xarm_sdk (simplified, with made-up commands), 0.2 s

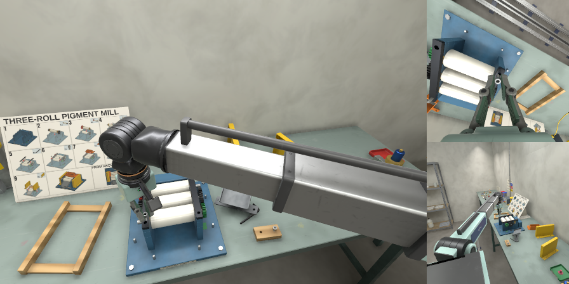R 753 -409 168, 0 0 -100, 88 47 0, 12. Base. Camera 666 -21 648, -19 -79 -58, -98 22 1
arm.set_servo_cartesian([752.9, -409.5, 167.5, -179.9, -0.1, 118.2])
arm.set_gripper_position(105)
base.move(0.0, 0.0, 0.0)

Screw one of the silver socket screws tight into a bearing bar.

arm.set_servo_cartesian([754.4, -409.8, 165.4, -180.0, -0.1, 118.7])
arm.set_gripper_position(0)
base.move(0.1, 0.0, 0.0)
